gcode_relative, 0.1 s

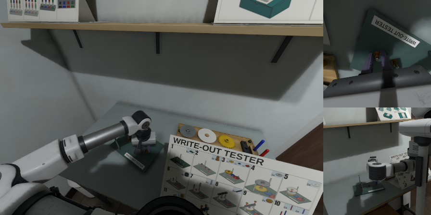R 555 153 927, 0 0 -100, -26 97 0, 22. Base. Camera 255 15 1474, 77 14 -63, 17 -98 0

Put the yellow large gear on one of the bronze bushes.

G91 G1 X-0.1 Y0.1 Z5.5
